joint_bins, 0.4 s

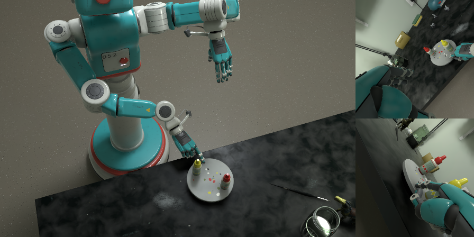R joints 86 -9 -91 61 25 -55 71, 468 140 10, 30 11 -95, 89 32 32, 0, tips 22 52 62, 20 76 78, 4 26 42, -6 25 39, -14 24 36. L joints 132 68 -78 105 90 -98 37, 351 236 247, 0 0 -100, -100 0 0, 63, tips 10 8 81, 14 -69 82, 3 -70 83, -8 -70 80, -19 -69 68. Torso joints 190. Camera 977 -86 1058, -52 18 -84, 31 95 2

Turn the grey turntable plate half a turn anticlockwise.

135 154 123 143 138 139 124 0 128 128 128 128 128 128 128 128 128 128 128 128 128 128 128 129 128 128 127 128 127 127 255 128 128 128 128 128 128 128 128 128 128 128 128 128 128 128 127
